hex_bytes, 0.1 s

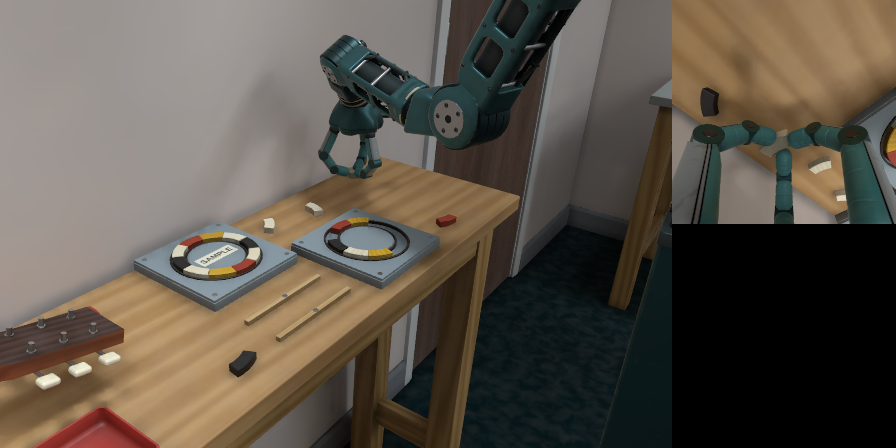R 48 463 1135, 0 100 0, -37 0 -93, 16, tips 0 -19 137, 12 7 135, -15 9 137. Base. Camera 508, 1 45 89, 100 -3 0

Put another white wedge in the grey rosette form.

8BB9298028057FB733FD7800800800800800800800800800800800800
